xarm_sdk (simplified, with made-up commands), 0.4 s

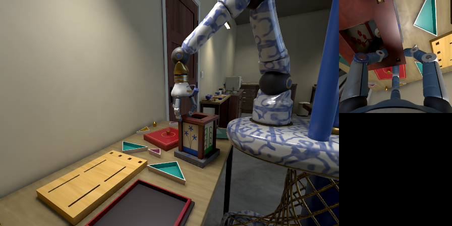R 400 181 194, -2 -1 -100, 85 52 -3, 39, tips 0 -26 146, 24 14 146, -24 15 146. Base. Camera 126 775 364, 48 -84 -23, -87 -49 -3
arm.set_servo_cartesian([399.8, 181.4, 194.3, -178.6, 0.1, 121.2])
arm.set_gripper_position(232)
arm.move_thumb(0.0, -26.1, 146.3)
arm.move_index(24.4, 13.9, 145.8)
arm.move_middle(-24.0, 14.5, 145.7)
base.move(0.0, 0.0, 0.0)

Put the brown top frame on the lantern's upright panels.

arm.set_servo_cartesian([399.3, 181.1, 192.0, -179.8, 0.3, 121.2])
arm.set_gripper_position(235)
arm.move_thumb(0.0, -27.0, 146.2)
arm.move_index(25.4, 14.2, 145.8)
arm.move_middle(-25.2, 14.7, 145.8)
